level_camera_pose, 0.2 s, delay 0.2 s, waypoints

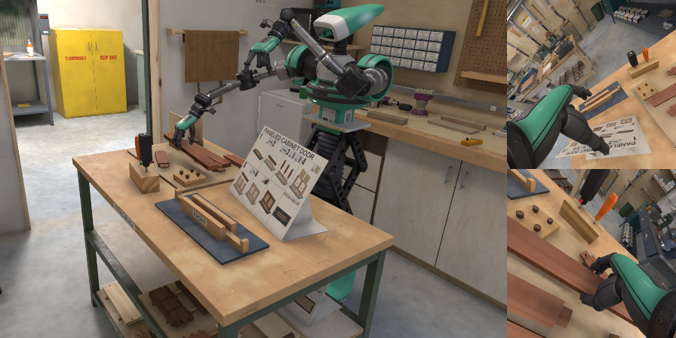R -278 604 1797, 0 100 0, -76 0 -65, 43, tips 18 23 125, 23 81 126, 4 80 126, -10 40 66, -21 39 60. L 31 223 1528, 0 100 0, 77 0 64, 96, tips 15 12 123, 23 -106 124, 6 -106 125, -10 -40 66, -21 -39 60. Base. Camera 700, 2 37 93, 100 -6 0
R430651699500600500424500435043t500500500i500500500m500500500r500500500l500500500 L508556632500600500577500564096t500500500i500500500m500500500r500500500l500500500 B500500500

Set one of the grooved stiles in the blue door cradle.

R430645699500600500424500435028t501532489i499482497m501483496 L507556632500600500577500564096i499500500l500500501
